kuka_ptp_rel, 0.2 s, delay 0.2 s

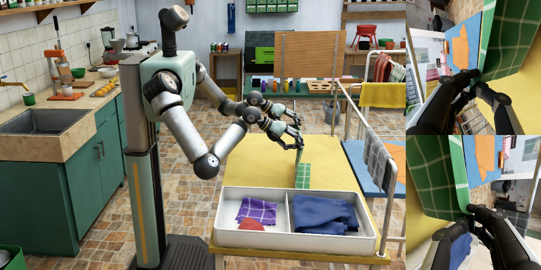R joints 36 28 -65 120 66 -80 2, 616 -108 209, 85 0 -53, 53 0 85, 0, tips 0 -8 145, 23 -3 144, 0 8 149, -23 -4 145. L joints 30 29 -58 122 61 -79 2, 613 131 207, 85 1 -53, -53 0 -85, 0, tips 0 4 145, 23 2 145, 0 -11 150, -23 3 145. Torso joints 755. Base. Camera 523 -1644 869, -19 91 -37, 98 19 -4

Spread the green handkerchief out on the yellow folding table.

R: PTP_REL {A1 0.37, A2 0.11, A3 -0.36, A4 -0.06, A5 0.14, A6 -0.28, A7 0.04}
L: PTP_REL {A1 -0.08, A2 0.00, A3 0.08, A4 0.05, A5 -0.02, A6 0.03, A7 -0.05}
